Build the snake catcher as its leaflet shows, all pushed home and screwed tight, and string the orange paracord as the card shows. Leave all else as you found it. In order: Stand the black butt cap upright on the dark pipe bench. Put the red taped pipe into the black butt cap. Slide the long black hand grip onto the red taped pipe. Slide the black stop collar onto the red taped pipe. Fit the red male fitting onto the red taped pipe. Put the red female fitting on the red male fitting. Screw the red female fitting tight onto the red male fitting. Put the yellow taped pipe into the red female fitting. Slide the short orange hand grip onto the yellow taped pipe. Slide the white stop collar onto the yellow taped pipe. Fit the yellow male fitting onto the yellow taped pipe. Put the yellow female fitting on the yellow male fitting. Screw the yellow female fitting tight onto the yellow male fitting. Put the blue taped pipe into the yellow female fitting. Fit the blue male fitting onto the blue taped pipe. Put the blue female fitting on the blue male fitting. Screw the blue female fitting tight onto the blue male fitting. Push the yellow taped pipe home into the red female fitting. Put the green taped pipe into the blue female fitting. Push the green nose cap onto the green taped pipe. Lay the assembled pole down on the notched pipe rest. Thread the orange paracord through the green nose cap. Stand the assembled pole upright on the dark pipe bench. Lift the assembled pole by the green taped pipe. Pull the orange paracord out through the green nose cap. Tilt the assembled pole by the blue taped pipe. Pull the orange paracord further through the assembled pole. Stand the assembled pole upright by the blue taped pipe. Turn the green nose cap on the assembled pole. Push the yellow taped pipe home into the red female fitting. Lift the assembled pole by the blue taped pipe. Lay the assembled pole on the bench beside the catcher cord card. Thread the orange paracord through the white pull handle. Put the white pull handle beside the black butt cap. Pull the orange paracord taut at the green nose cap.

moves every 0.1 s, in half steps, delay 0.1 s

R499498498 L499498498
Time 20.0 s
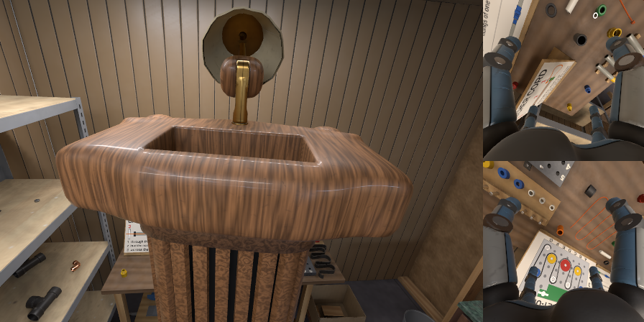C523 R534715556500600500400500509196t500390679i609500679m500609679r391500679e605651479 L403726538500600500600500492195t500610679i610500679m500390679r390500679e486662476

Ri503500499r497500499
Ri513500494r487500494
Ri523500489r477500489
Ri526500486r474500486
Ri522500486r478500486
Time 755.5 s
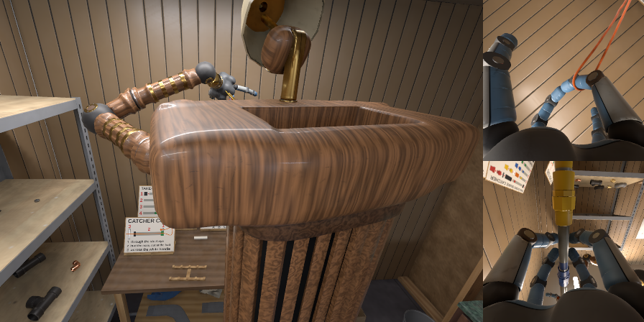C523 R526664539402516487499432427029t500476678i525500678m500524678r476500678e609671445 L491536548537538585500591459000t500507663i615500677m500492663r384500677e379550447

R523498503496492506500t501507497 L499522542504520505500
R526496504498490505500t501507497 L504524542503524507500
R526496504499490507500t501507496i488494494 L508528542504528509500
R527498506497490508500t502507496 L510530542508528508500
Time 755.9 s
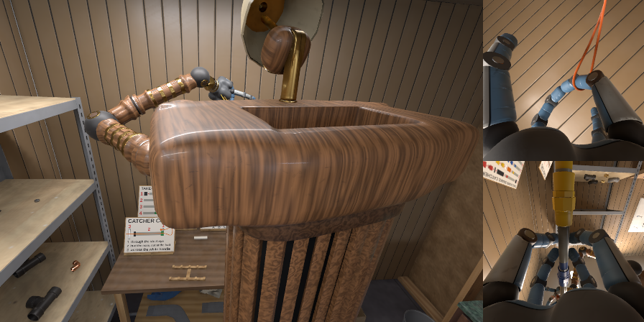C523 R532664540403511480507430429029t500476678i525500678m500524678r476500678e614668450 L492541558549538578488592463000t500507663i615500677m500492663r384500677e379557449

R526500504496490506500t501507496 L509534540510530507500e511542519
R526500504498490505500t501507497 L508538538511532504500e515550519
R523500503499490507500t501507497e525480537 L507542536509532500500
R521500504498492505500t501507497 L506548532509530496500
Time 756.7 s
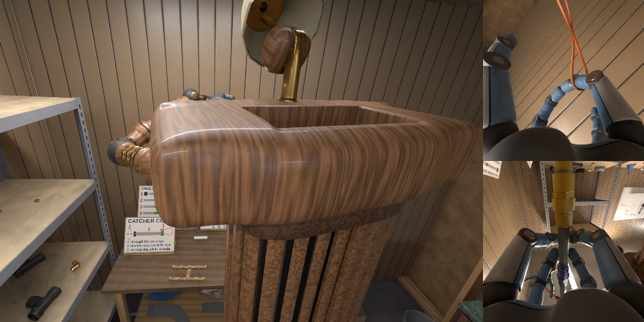C523 R543664543406501467523429433029t500476678i525500678m500525678r476500678e623661461 L496562575580529552476596484000t500507663i615500677m500492663r384500677e389584457

R511498500501496502500t502507497 L491570515503524488500e547576516
R507498497499496503500t502507497 L489570509501522487500e549570517
R505498496t502507497 L488572508497522484500e551562517
R501498497t502507497 L489576505494518483500e548552514
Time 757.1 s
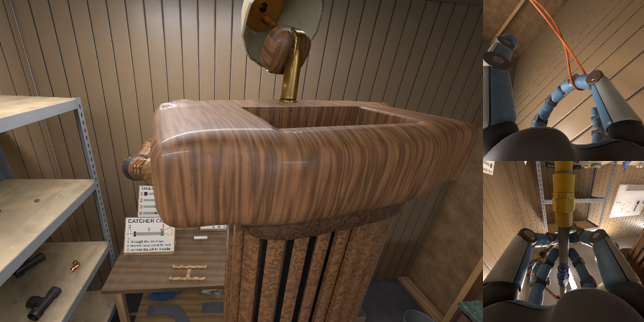C523 R545664543407498464527429435029t500476678i525501678m500525678r476500678e624660465 L495578579591520536483598489000t500507663i615500677m500492663r384500677e399602461

Rt502507496 L490576502492516482500e544546511
Rt502507496 L493578499488514483500e544542511
Rt502507496 L497578497486510484500e541538508
Rt501507497i489493495 L502576495486506484500e536536502
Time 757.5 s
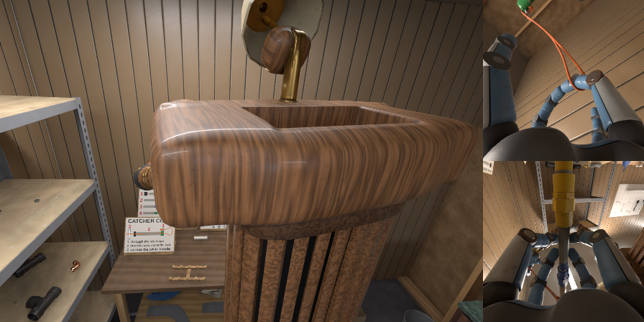C523 R545664544407498464527429435029t500476677i525501678m500525678r476500678e624660465 L493595580597509524495598483000t500507663i615500677m500492663r384500677e408613462

Rt501507497 L507576490486504484500e532538499
Rt501507497 L510576489487502486500
Rt502507497 L513574485486500489500
Rt502507496 L519570483487500490500
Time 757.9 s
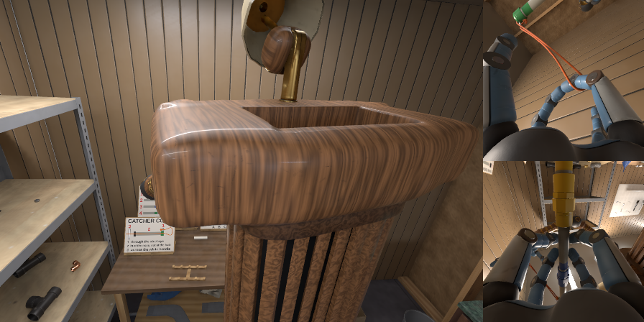C523 R545664544407498464527429435029t500476678i525500678m500525678r476500678e624660465 L495612578598500521505596473000t500507663i615500677m500492663r384500677e414623460

Rt502507496 L522568481490500491500e526532490
Rt502507496 L524562480492500492500e523526492
Rt501507497 L522552481496500495500
Rt501507497 L520540482497500497500
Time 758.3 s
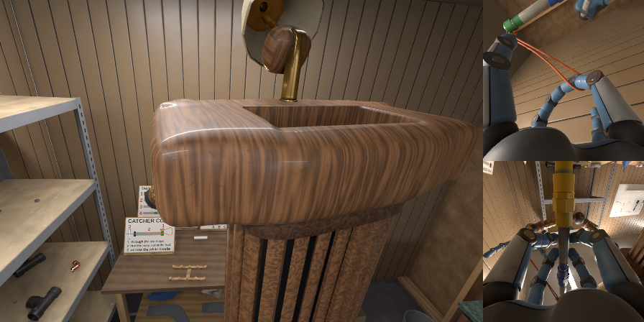C523 R545664544407498464527429435029t500476677i525500678m500525678r476500678e624659465 L501627575598496521512593466000t500507663i615500677m500492663r384500677e420632456

Rt501507497 L515530485
Rt502507497 L510518489
Rt502507497r511507495 L507510490
Rt502507497 L501504493
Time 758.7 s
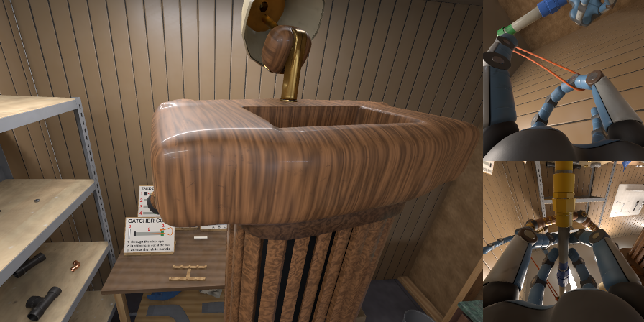C523 R545664544407498464527429435029t500476678i525500678m500525678r476500678e624659465 L504633573598495521513593464000t500507663i615500677m500492663r384500677e423637453

Rt502507497
Rt502507497
Rt502507496
Rt502507496
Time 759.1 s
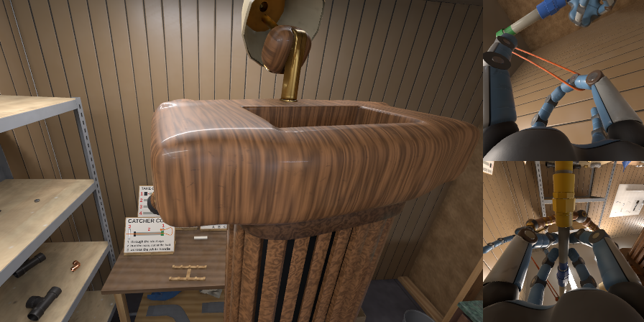C523 R545664544407498464527429435029t500476678i525500678m500525678r475500678e624659465 L504634573598495521512593464000t500507663i615500677m500492663r384500677e423637453

Rt502507496
Rt502507497
Rt501507497
Rt502507497
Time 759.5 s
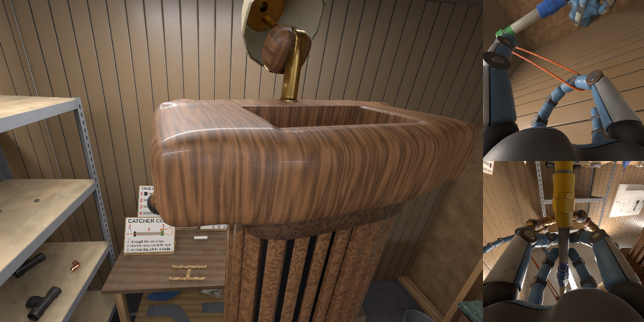C523 R545664544407498464527429435029t500476678i525500678m500525678r475500678e624659465 L504633573598495521512593464000t500507663i615500677m500492663r384500677e423637453

Rt502507496i489492494
Rt502507496
Rt502507496
Rt501507497
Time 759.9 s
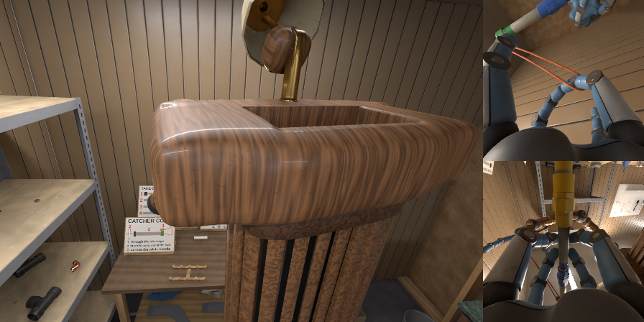C523 R545664544407498464527429435029t500476677i525500678m500525678r475500678e624659465 L504633573598495521512593464000t500507663i615500677m500492663r384500677e423637453

Rt501507497
Rt501507497 Lt500500499i505500498m500502497r496500498
Rt501507497 Lt500514503i515500492m500487502r485500492
Rt501507497 Lt500526505i525500485m500474505r474500484
Rt501507497 Lt500527505m500472506r479500487
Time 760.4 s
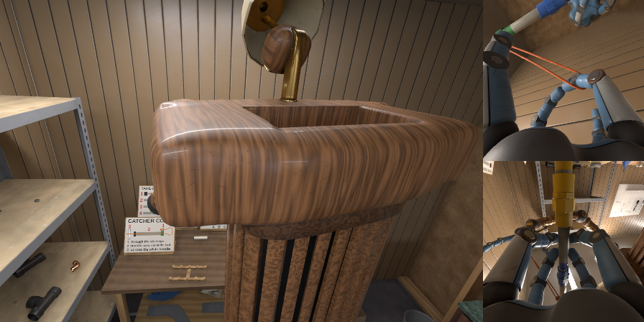C523 R545664544407498464527429435029t500476678i525500678m500524678r475500678e624659465 L504633573598495521512593464007t500514664i624500673m500487663r376500673e423637453

Rt501507497 Lt500523503i515500490m500480504r485500489
Rt501507497 Lt500516499i509500492r492500493
Rt501507497r512508494 Lt500512499
Rt501507497i489492495 Lt500505497
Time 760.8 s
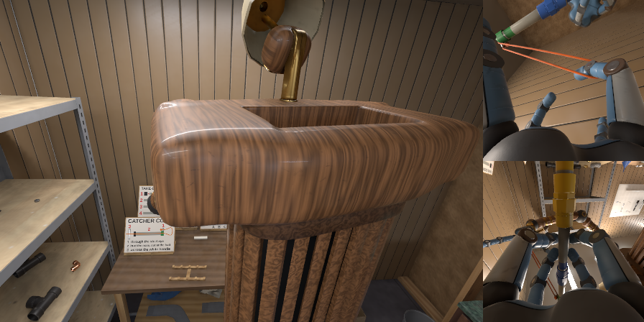C523 R545664544407498464527429435029t500476678i524501678m499524678r475499679e624659465 L504633573598495521512593464060t500543668i644500660m500463668r356500659e423637453

Rt501507497 Lt500501497i505500496
Rt501507496 Lt500498497i505500496
Rt501507496 Lt500497498
Rt501507496 L496498495t500496500
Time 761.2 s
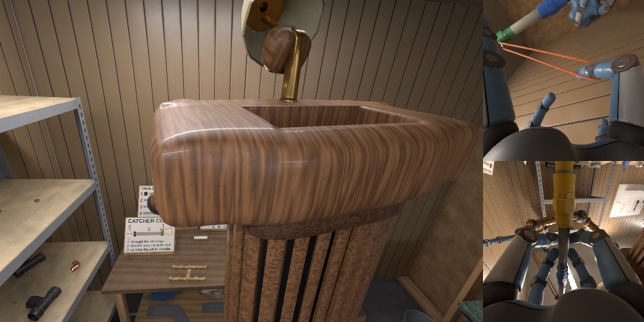C523 R545664544407498464527429435029t500476678i524501678m499525678r475499679e624659465 L504633573598495521512593464062t500544664i644500659m500463669r354500657e423637453

Rt501507497 Lt500495501
Rt501507497 L493500494t500495501
Rt501507497 L490502493t500496501
Rt501507497 L489502494t500497501
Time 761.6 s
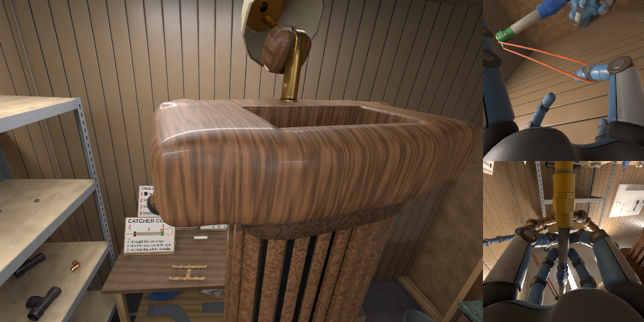C523 R545664544407498464527429435029t500476678i524500678m499524678r475499678e624659465 L503634572598495521512593464056t500538665i646500658m500463669r354500657e423637453

Rt501507497 L489502494t500498501
Rt501507497m494488494 L486502493
Rt501507497 L483504492
Rt501507497 L483504492
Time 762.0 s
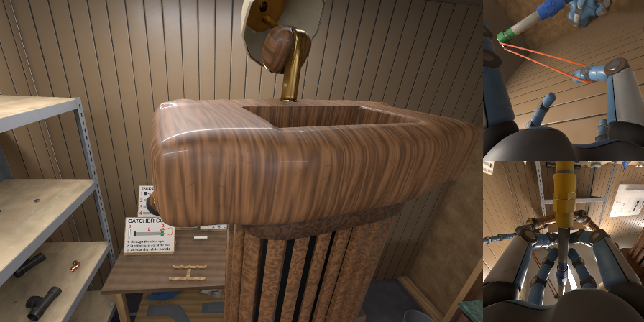C523 R545664544407498464527429435029t500476678i525501678m499524678r475499678e624659465 L500635572598495521513593464053t500535666i646500658m500463669r354500657e422638452

Rt501507496 L483504492t500500501
Rt501507496 L483504492t500501501
Rt501507496 L486504493
Rt501507497 L489502494t500502501
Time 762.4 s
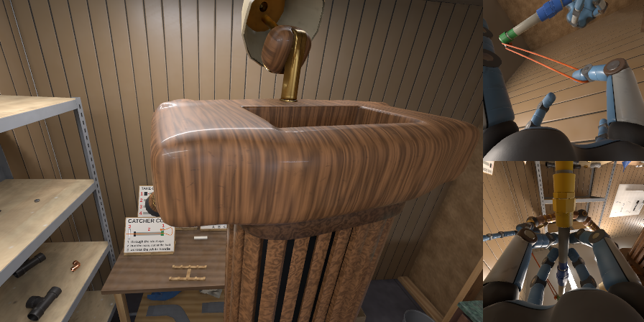C523 R545664544407498464527429435029t500476677i525501678m500525678r475499678e624659465 L497636571598495521512593464054t500536667i646500658m500463669r354500657e421638451

L490500493t500502501
L491500495
L493500494t500501501e495490509
hold
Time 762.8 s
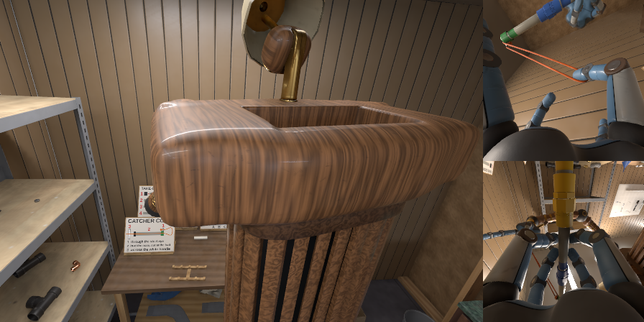C523 R545664544407498464527429435029t500476678i525501678m500525678r475499678e624659465 L496637571598495521512593464055t500538668i646500658m500463669r354500657e421638451

hold
Lt500500499
Lt500499498
hold
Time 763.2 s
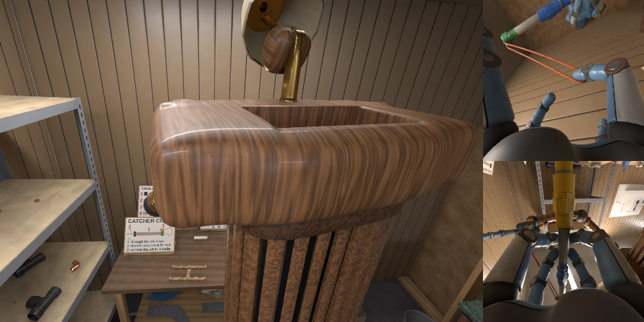C523 R545664544407498464527429435029t500476678i525501678m500525678r475499678e624659465 L496637571598495521512593464056t500538668i646500658m500463669r354500657e420638451

hold
hold
L499498494505500502500
L499498492510500502500t500499500
L500498489517500503500
